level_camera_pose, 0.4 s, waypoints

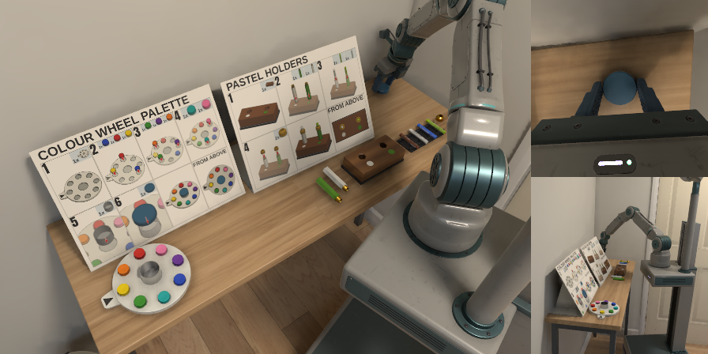R 387 868 1201, -15 97 21, 84 1 54, 51. Base. Camera 893, 0 74 67, 100 0 0
R597717550485597521584501554051 B500500500

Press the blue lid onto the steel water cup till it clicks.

R597708550486597521584501554041
